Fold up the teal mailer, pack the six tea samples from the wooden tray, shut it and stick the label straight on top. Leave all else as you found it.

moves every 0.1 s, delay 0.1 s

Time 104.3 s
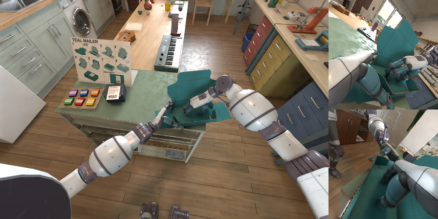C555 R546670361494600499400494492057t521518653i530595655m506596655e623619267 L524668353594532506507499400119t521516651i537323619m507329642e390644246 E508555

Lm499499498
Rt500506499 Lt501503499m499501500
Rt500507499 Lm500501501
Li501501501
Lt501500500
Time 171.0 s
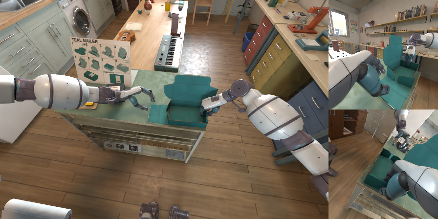C555 R562668356499600500401499515000t521549652i524572654m509556579e635613255 L478654368566572479438536430043t522474653i529411655m506410655e356558307 E508555

L500504500511512501500t500501500i500501500
L500505501511512501500t500499500i500501500
L499505501511512501500i500498501
L499505500511512500500
L499505500511512500500
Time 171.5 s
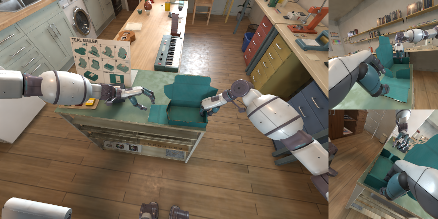C555 R562668356499600500401499515000t521549652i524572654m509556579e635613255 L477656368560578481424548455040t522473653i529413654m506412655e360558312 E508555

L499506500511512499500
L499506500511512499500
L499508499511511498500
R502503499501500504500 L499507500511511497500
R504503499502500509500 L498509499511511497500
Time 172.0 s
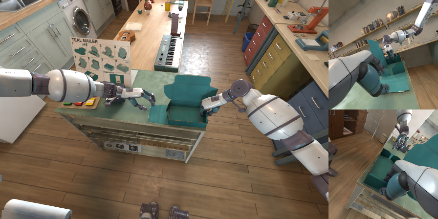C555 R562668356499600500401499515000t521549652i524572654m509556579e635613255 L477660368558580486419556484040t522472653i529412655m506412655e364561315 E508555

R506503499502500511500 L499509499512511496500
R507503499501500512500 L499510499511510496500
R506503499501500512500 L499507500507507497500
R505503499502500511500 L501503500
R504503500501500507500 L514502498
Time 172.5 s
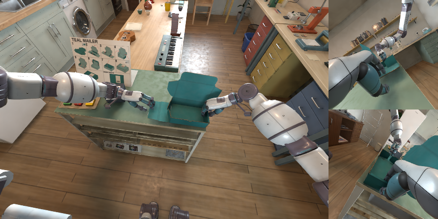C555 R563668356480598503403480515000t521549652i524572654m509556579e635616249 L476664368562578490423562511040t522472653i529412655m506412655e367566316 E508555

L529503496500500500500
R501502500 L533504496
L526502497
R499502500499500495500 L522501497
R495502500499500490500 L522501497
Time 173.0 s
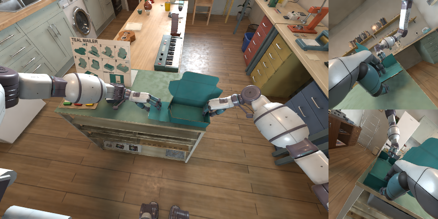C555 R564668356474597504405474515000t521549652i524572654m509556579e635617247 L487665366562578490423563511039t522472653i529412655m506414654e372569320 E508555

R493502500498499487500 L519500497
R493502501497499486500 L515499498
R493504501497500484500 L509499499
R493507501497500482500
R494509501497500482500 Lt499500500
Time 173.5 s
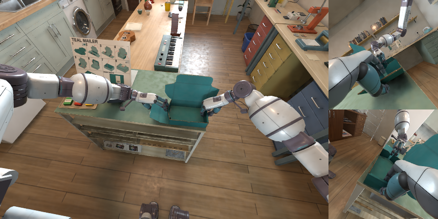C555 R563668356498600500401498515000t521549652i524572654m509556578e635613254 L497665365562578490423563511040t522472653i529412655m506412654e375571322 E508555

R496512500498500484500
R498512500498499490500t504531486 L504500501t500499500
R500511500499499496500e498499505 L508498501e503496504
L512491500
L515482500
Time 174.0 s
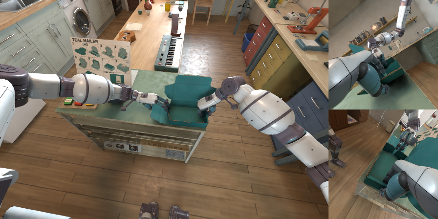C555 R562669357519598497403520515000t522546652i525569652m509556579e634611262 L498665365562578490423563511041t521473653i529412655m506412654e377571323 E508555

R501511499499500499500 L518480499
Ri505475489 L520482499t500497500
L518492499500500502500
L515501500501500505500t501495500
L517506499502501513500
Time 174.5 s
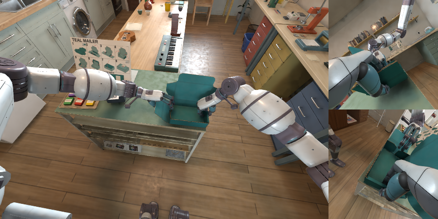C555 R562669357519598497403520515000t522545653i525568652m509556579e634611262 L506658364561579490422562511043t521475654i529412655m506412654e378567325 E508555

L519507498503501522500t501494499
L518505499504500526500
L514504499504500526500
L508503501502500518500
hold
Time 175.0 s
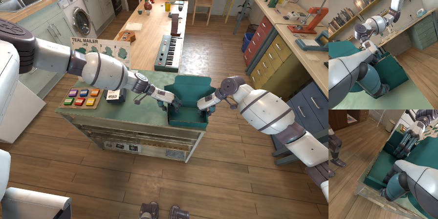C555 R561669357520598497403520515000t522545653i525568652m509556579e634611262 L512662363529596495405529514039t521471653i529412655m506412655e394545339 E508555

hold
hold
hold
R503510499 L502499501t500498500
R503508499500500504500 L497497501499500492500
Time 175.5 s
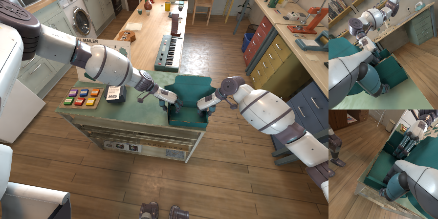C555 R562669357520598497403520515000t522545653i525568652m509556579e634611262 L512662363523597496404523514039t522471653i529412655m506412655e399540341 E508555

R504506499501500510500 L489495502497500481500
R504505499502499513500 L473493505496500475500t499498500e445557464
R504504499502499513500 L460489507497500473500e449551459
R503504499501500509500 L451486509498499479500
L444484509498499487500
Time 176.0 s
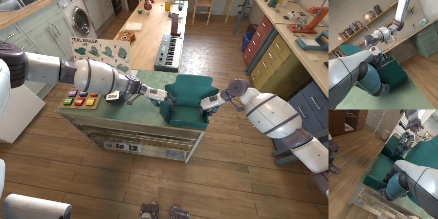C555 R562668356503600500401503515000t521546652i525569653m509556579e636612256 L504657364552585491416552513038t521471653i529412655m506412655e379559327 E508555

Ri505473487 L441486509t500501500
L440493509499500498500t500502500
L445496508
L453497507e485492487
L471499504e492494494
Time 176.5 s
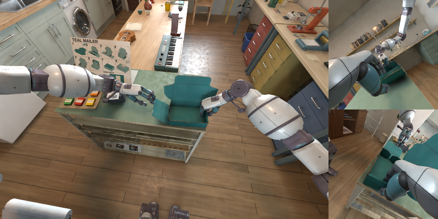C555 R562669357500600500401500515000t522547652i526570653m509556579e636613255 L474651369562578491423562511039t521471653i529412655m506412655e362559314 E508555

L488500502e497497498
hold
hold
L500502500
hold
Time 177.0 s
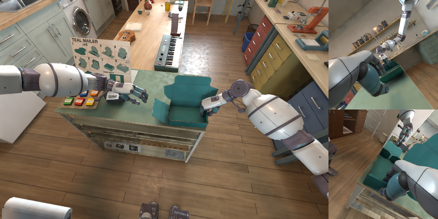C555 R562669356500600500401500515000t522547652i526570653m509556579e636612255 L466650370562578490423562511040t521472653i529412655m506412655e360557312 E508555

Lt500501500i500499500
Lt500508502i499490502m500509495
Lt500522502i496477502m501523478
Lt501531500i494465499m502532456
Lt501532497i494469496m502524447
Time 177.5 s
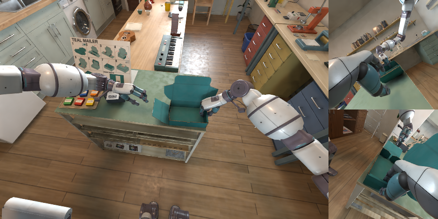C555 R562669356500600500401500515000t522547652i526570653m509556579e636612255 L466650370561578490423562511053t521485655i527396657m507429641e360557312 E508555

Lt501523496m501508466
Lm501503486
Lt500505499i499498499m500500494
hold
hold
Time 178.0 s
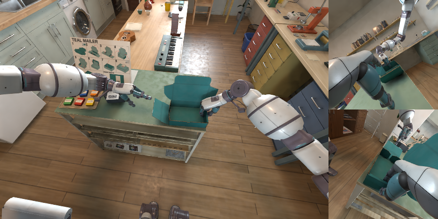C555 R562669356500600500401500515000t522547652i526570653m509556579e636612255 L466650370561578490423562511085t522514652i522372653m508446595e360557312 E508555

hold
L500501500t500497501i500503501
Rt504531487 L500502499t500494502i500506501
L500503499t500491501i500509500
L501504499500499500500t500489501i500510500
L501504499t499489500i499510500
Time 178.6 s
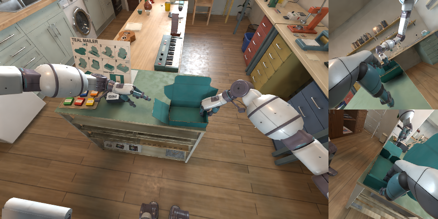C555 R562669356500600500401500515000t522547652i526570653m509556579e636613255 L466651369561578490423562511072t522506654i522382655m508445593e360558312 E508555

L500503499t499490500i499510500
L500503499t500490500i500511500
L500504499500499500500t500490500i500510500
L500505498t500490500i500510500
L500505498t500491500i500510500
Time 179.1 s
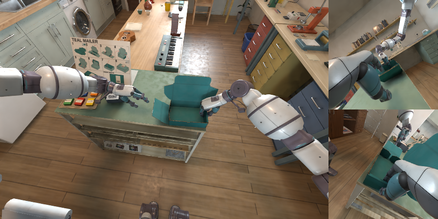C555 R562669356500600500401500515000t522547652i526570653m509556579e636612255 L466653368562578491422562510048t521491654i521398655m508445593e360559311 E508555

Ri504472486 L500506498500499500500t500491500i500511500
L501506498t500491500i500505500
L500506498t500491500i500506500
L500506498500499500500t500501500i500502500
L500506498t501494499i502512498m500500498
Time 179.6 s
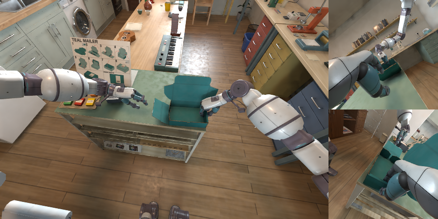C555 R562669356500600500401500515000t522547652i526570653m509556579e636612255 L466656367562578492422562509029t521477654i522409655m508446593e359560311 E508555

L501505498t500499500i500502500m501500500
L501505498500499500500t500495500m500500501
L500506498t500496499i500501500m500500501
L500505498t500497500i500499500
L500504499500499500500i500499500
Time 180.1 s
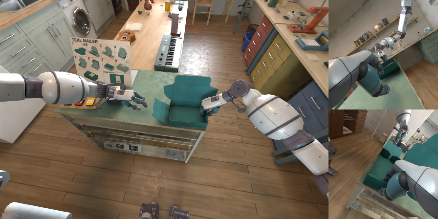C555 R562669356500600500401500515000t522547652i526570653m509556579e636612255 L467659366562578493422562508023t522473653i523414655m509446593e359562310 E508555

L500504499
L500504499
L500503499
L500503499
L500503499500499500500
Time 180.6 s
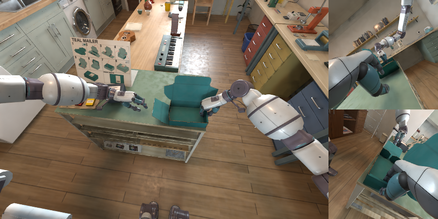C555 R562669356500600500401500515000t522547652i526570653m509556579e636612255 L467660365562578493422562507023t522473653i522412655m509446593e359563310 E508555

L502504499
L511508499
L523511499
L534509498e515508514
L539503497e515505514
